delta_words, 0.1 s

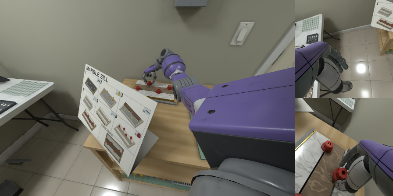R 16 399 634, 0 100 0, -95 0 30, 35, tips 14 22 124, 24 72 125, 7 72 125, -10 40 66. L -538 24 0, 14 91 -40, 30 -42 -86, 30, tips 15 -24 125, 23 -69 125, 6 -69 125, -10 -40 66. Base. Head -49 41. Camera 458, 0 66 75, 100 0 0

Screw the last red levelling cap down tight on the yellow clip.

R right 1 down 2 cw 1 close 8t501506500i500494500m500494500r500500500 L right 0 close 1t500500500m500500501r500500500 B500500500 E501500
